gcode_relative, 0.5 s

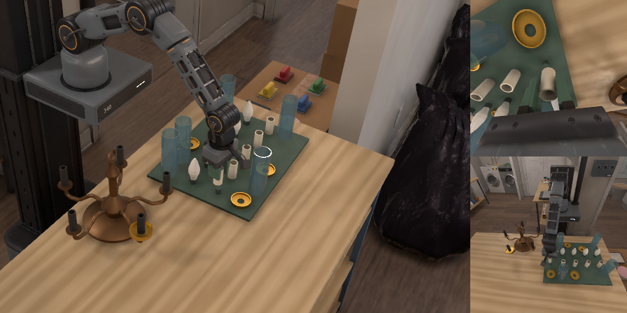R 595 -72 100, 1 0 -100, -14 -99 0, 26. Base. Camera 1190 -1239 1259, -33 69 -64, 87 49 9

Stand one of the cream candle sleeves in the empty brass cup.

G91 G1 X-13.8 Y-85.3 Z65.4 A0.2 B0.0 C-8.8 S21.1
